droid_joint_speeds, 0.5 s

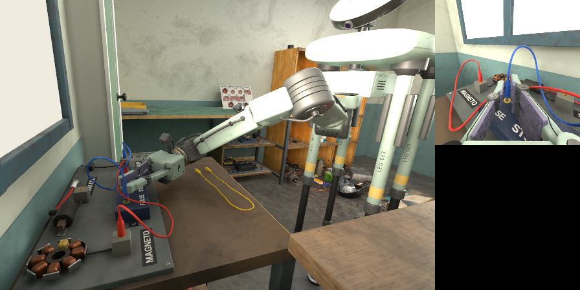R joints -24 109 122 100 157 91 -124, 928 -33 80, 87 48 -8, 49 -87 1, 10. Torso joints 619. Base. Camera 1020 451 310, -53 -80 -27, -84 54 5

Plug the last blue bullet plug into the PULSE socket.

[0.01, -0.02, 0.02, -0.01, 0.01, 0.00, -0.01, 1.00, -0.001, 0.000, 0.000, 0.000]
